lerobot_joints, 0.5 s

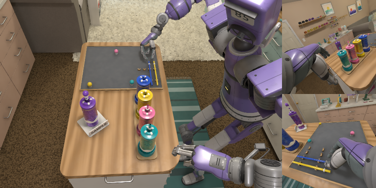R joints 82 112 -90 121 131 -27 1, 321 -356 57, -5 66 -75, 97 -16 -20, 6, tips 15 32 124, 15 62 125, 7 43 74, -10 40 66. L joints 85 113 -62 124 143 -37 -39, 381 321 224, 21 -36 -91, -80 47 -38, 85, tips 15 4 124, 24 -97 125, 7 -97 125, -10 -40 66. Torso joints 453. Base. Camera 622 542 849, -18 -62 -76, -97 23 5
{"right_j1.pos": 82.5, "right_j2.pos": 112.4, "right_j3.pos": -90.3, "right_j4.pos": 121.0, "right_j5.pos": 131.0, "right_j6.pos": -26.7, "right_j7.pos": 0.9, "right_grip.pos": 6, "right_thumb_x.pos": 15.0, "right_thumb_y.pos": 32.1, "right_thumb_z.pos": 124.2, "right_index_x.pos": 15.3, "right_index_y.pos": 62.3, "right_index_z.pos": 125.3, "right_middle_x.pos": 6.6, "right_middle_y.pos": 43.4, "right_middle_z.pos": 74.1, "right_ring_x.pos": -10.3, "right_ring_y.pos": 39.9, "right_ring_z.pos": 65.7, "left_j1.pos": 85.0, "left_j2.pos": 113.0, "left_j3.pos": -62.0, "left_j4.pos": 123.8, "left_j5.pos": 143.0, "left_j6.pos": -36.6, "left_j7.pos": -39.3, "left_grip.pos": 89, "left_thumb_x.pos": 15.1, "left_thumb_y.pos": 3.6, "left_thumb_z.pos": 124.3, "left_index_x.pos": 23.6, "left_index_y.pos": -96.8, "left_index_z.pos": 125.4, "left_middle_x.pos": 6.8, "left_middle_y.pos": -96.8, "left_middle_z.pos": 125.3, "left_ring_x.pos": -10.2, "left_ring_y.pos": -40.3, "left_ring_z.pos": 65.8, "t1.pos": 453.0, "forward.pos": 0.0, "left.pos": 0.0, "turn_left.pos": 0.0}

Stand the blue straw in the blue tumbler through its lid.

{"right_j1.pos": 82.8, "right_j2.pos": 110.1, "right_j3.pos": -94.1, "right_j4.pos": 119.9, "right_j5.pos": 131.6, "right_j6.pos": -23.6, "right_j7.pos": -1.7, "right_grip.pos": 6, "right_thumb_x.pos": 14.9, "right_thumb_y.pos": 32.2, "right_thumb_z.pos": 124.2, "right_index_x.pos": 15.3, "right_index_y.pos": 62.8, "right_index_z.pos": 125.8, "right_middle_x.pos": 6.5, "right_middle_y.pos": 43.3, "right_middle_z.pos": 74.0, "right_ring_x.pos": -9.6, "right_ring_y.pos": 40.0, "right_ring_z.pos": 64.9, "left_j1.pos": 85.0, "left_j2.pos": 113.0, "left_j3.pos": -62.0, "left_j4.pos": 123.8, "left_j5.pos": 143.0, "left_j6.pos": -36.6, "left_j7.pos": -39.3, "left_grip.pos": 89, "left_thumb_x.pos": 15.1, "left_thumb_y.pos": 3.6, "left_thumb_z.pos": 124.3, "left_index_x.pos": 23.6, "left_index_y.pos": -97.0, "left_index_z.pos": 125.3, "left_middle_x.pos": 6.8, "left_middle_y.pos": -96.8, "left_middle_z.pos": 125.3, "left_ring_x.pos": -10.2, "left_ring_y.pos": -40.3, "left_ring_z.pos": 65.9, "t1.pos": 453.0, "forward.pos": 0.0, "left.pos": -0.2, "turn_left.pos": 0.0}
